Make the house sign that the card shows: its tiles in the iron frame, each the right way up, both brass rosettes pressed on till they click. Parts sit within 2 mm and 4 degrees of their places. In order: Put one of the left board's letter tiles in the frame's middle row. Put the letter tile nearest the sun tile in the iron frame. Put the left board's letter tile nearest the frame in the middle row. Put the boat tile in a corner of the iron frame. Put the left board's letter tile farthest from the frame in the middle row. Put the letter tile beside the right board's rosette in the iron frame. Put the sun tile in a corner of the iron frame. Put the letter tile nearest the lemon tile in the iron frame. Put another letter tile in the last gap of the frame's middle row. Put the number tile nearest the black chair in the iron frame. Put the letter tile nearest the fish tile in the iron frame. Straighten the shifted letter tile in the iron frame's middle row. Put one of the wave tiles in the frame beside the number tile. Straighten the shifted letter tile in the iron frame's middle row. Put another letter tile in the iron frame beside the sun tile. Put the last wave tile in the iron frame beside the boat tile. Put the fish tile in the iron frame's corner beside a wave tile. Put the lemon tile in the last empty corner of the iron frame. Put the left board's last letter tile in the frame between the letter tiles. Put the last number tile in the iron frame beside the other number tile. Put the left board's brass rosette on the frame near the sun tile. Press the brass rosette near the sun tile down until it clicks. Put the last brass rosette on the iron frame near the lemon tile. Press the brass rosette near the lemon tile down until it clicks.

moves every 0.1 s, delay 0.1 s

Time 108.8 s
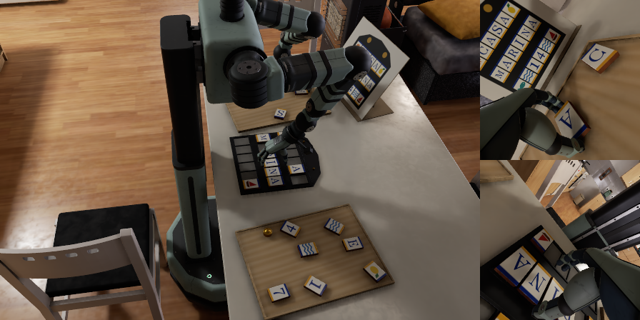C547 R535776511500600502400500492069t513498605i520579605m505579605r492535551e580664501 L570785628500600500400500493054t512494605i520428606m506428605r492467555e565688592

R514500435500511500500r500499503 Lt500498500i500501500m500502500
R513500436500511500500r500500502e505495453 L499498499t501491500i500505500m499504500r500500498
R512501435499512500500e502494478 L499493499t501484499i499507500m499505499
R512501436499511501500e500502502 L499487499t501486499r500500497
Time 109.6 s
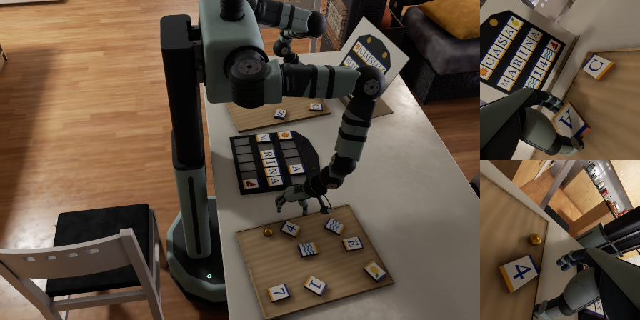C547 R547776458500600501403499525067t513499605i520579605m505579605r492534555e584665479 L569778626500600500400500501051t513493605i520429606m505430605r492467552e566687591

R512500438499511499500 L484494472500529499500e498480539
R511500442499510499500e491510452 L483497467500535498500t500486499i500506500r500500498e496477541
R512500442499510500500e487515453 L481499463499539498500e496483530
R513500440500511500500e482516449 L480500461499541499500e496485518
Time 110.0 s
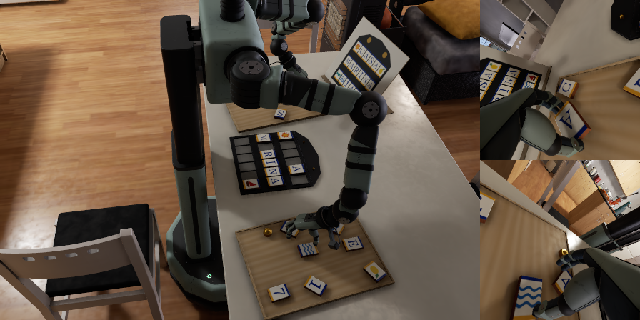C547 R552776432500600501408500539067t513499605i520579605m505579605r492534555e582670460 L563776614502600502410501543051t512494605i520430605m505430605r492466549e565681603

R512501442500510500500 L480500459499542499500r500499499e499485511
R510502448500509500500 L479499458499543499500e501483505
R509503461499507499500 L479499460499543499500e502481502
R506503472499505499500 L479500461499543499500e506485489
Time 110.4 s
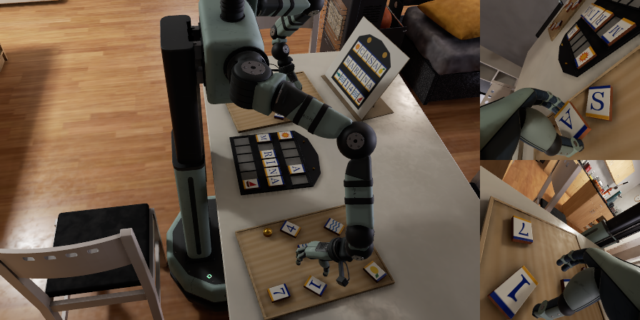C547 R557777409499600501414499552067t513499605i520579605m505579605r492534555e572675438 L555776596504600500451502587051t512494605i520430605m505430605r492466548e564675608

R504502483499503499500 L480500462499542500500r500499499e511492469
R502502490 L480500462499542500500
R501501495500501500500 L481500461499542500500
L481500461499542500500
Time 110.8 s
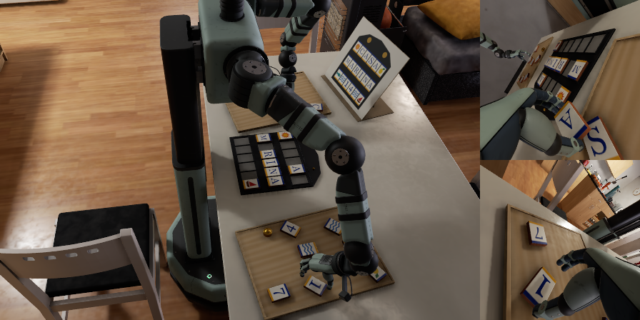C547 R558778402500600500416500555067t513499605i520579605m505579605r492534555e564678428 L547776580505600496510504599051t512494605i520430605m505430606r492465547e568671597

L481500461499542500500e503490450
L480500462498541500500e501484463
R499499502 L481500463498541500500e499484468
L481499463499541501500e496484466
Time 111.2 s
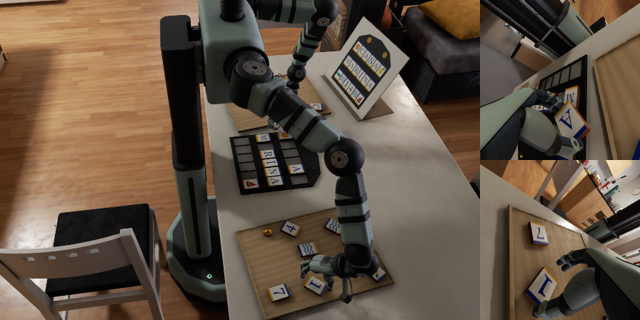C547 R558779402500600500417500555067t513499605i520579605m505579605r492534555e563679428 L538777562502600491566506575051t512494605i520430605m505430606r492465547e570667577

L484499465499538500500e495487469
L484502468499533501500e494497473
L488503476499525501500e496501482
L492505483500518500500e497504489
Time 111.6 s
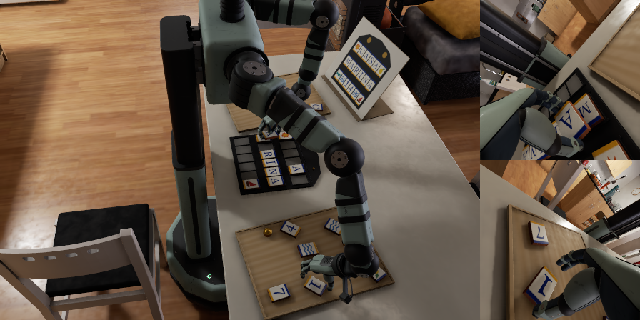C547 R559778401499600500417499555067t513499605i520579605m505579605r492534555e563679428 L531777548496599490595507531051t512494605i520430605m505430606r492465547e567663564

L495506490500512500500e499506495
L496505494500507500500e499506498
L497503497500504500500e500505501
L498502500e501503503
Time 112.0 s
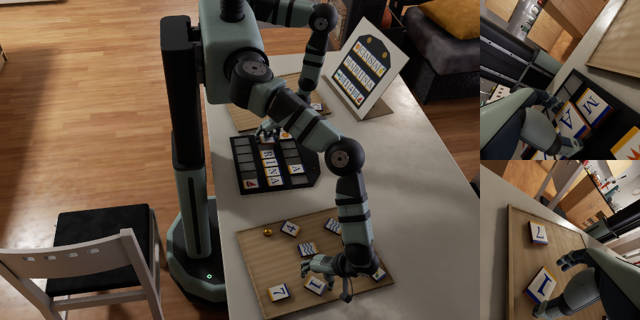C547 R559778402500600500417500555067t513499605i520579605m505579605r492534555e564679428 L529779544494599491599507516051t512494605i520430605m505430606r492465547e567665561

Le501502504
hold
hold
hold
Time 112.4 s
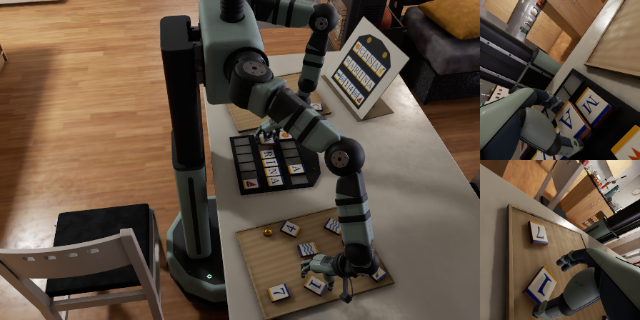C547 R559778402500600500417500555067t513499605i520579605m505579605r492534555e564679428 L529780544494599491599507515051t512494605i520430605m505430606r492465547e567665562

hold
hold
hold
R498498503 L499500502t501486499i498507499m500507498r500499500
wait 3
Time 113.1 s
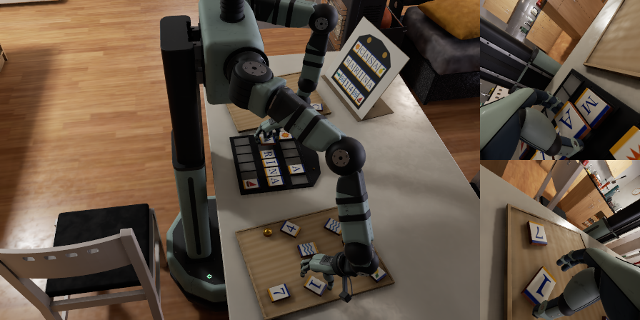C547 R559778402500600500417500555067t513499605i520579605m505579605r492534555e564678428 L529780544494599491599507515051t512494605i519430605m505430605r492464547e567665562

L496502497499500500500
L494505493e500506500
L495505494499501499500e500508502
L497505498e501506505
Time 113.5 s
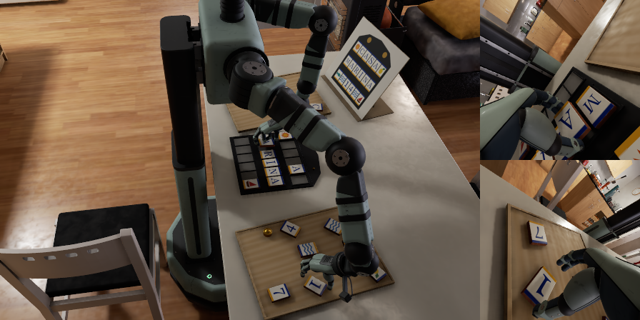C547 R559778402500600500417500555067t513499605i520579605m505579605r492534555e564678428 L528781542494599490599507515051t512494605i519430605m505430605r492464547e567667562

L499505501e501507506
L499506501e501508506
L499505501e501507506
L499503501e501506507
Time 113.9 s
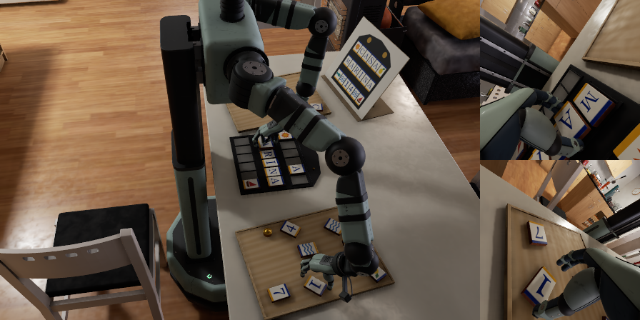C547 R559778402499600500417500555067t513499605i520579605m505579605r492534555e564678428 L528784542495599490599506514051t512494605i519430605m505430605r492464547e567670564

L500501502e501504507
L500501503e501502506
L500501502503500498500e500502501
L499501500506500496500t500486499i500506500e499500495
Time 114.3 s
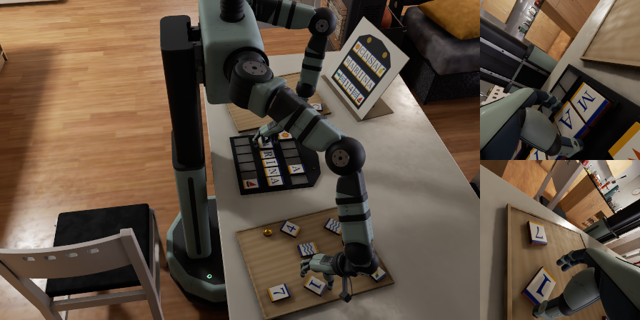C547 R559778402500600500417500555067t513499605i520579605m505579605r492534555e564678428 L528785542495599490599506514051t512494605i519430605m505430605r492464547e568671567

L498501499507500496500
L498501499506500497500e499500495
L499500500503500498500
L499500501501500499500
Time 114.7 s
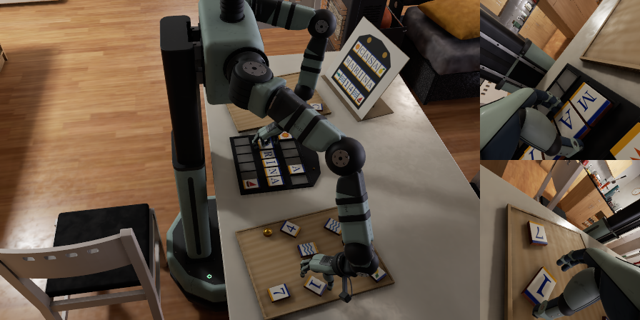C547 R558778402500600500417499555067t513499605i520579605m505579605r492534555e564678428 L528785542500600499599500514051t512494605i519430605m505430605r492464547e567671565

hold
hold
R499504501 Lt500489500i500505500m500505500
R499510501 Lt500496500i500502500m500502500
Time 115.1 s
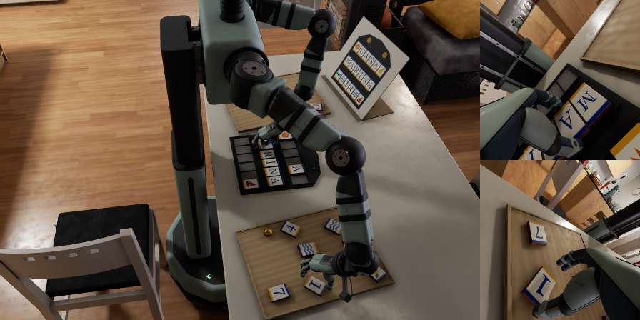C547 R559778402500600500417500555067t513499605i520579605m505579605r492534555e564678428 L528785542501600499599500515051t512494605i519430605m505430605r492464547e567672565

R499512501 Lt500501500i500499500m500499500
R499510501t500501500i500498500m500498500 L499499501
R499507501i500499500m500499500 L499494501e501498504
R498504501t500506501i499497501m500497500r500500499 L499488501t500501500i500499500m500499500e503493512
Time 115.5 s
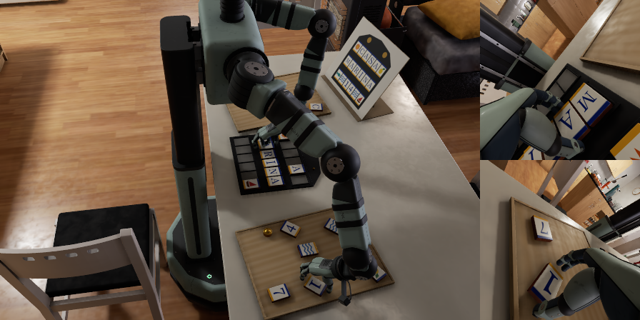C547 R559783402499600500417499555066t513500605i520578605m505578605r492534555e562683427 L528785542501600499599499514055t512496605i519428605m505429605r492464547e567671565

R498501501500500499500t500502500i500497500r500500501 L499484505500499500500t500502500i500497500m500497500
Rt500504500i500494500m500495500 L497484512500498500500t500507500i500493500m500492500r500501502
R499498501t500506499i500492499m500495500r500500501 L496486523500495500500t500505500r500502505
Rt500507500i500496500m500495500 L496490535500493500500t500502500r500502506
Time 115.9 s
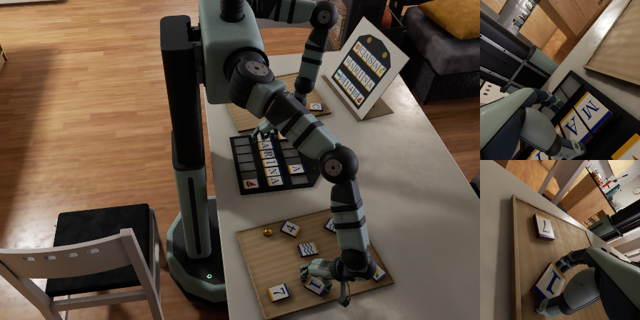C547 R559784402500600500417500555058t513504605i520573605m505575605r492534556e561684427 L528779546501600499599499517064t512500605i520424605m505423605r492464548e569667570

Rt500499500i500499500m500495500 L495494550500490500500r500501505
Rt500502500i500498500m500499500r500500499 L494498560500488501500t501499500r500500503
Rt500508500i500494500m500497500r500500498 L493499564499487501500m500500501r500500502e494497559
R498497501t500515499i499493500m500495499r500500497 L493499564499487500500e489496559
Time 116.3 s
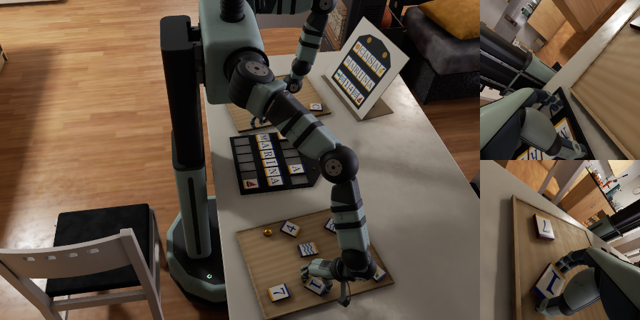C547 R559784402500600500417500555054t513505605i520571605m505571605r492534555e561684427 L527777567500600500595500531067t512500605i520421605m505421605r492466554e570663587

R498492501t501515499i499493500 L493499564500487500500e486493552
R498487502t501515499i499492500m500493499r500500498e506494503 L493500563500487500500e492495526
R498485506r500500498 L494500564500487500500e498500506
R495485512i500491499r500500498 L496499564501488500500
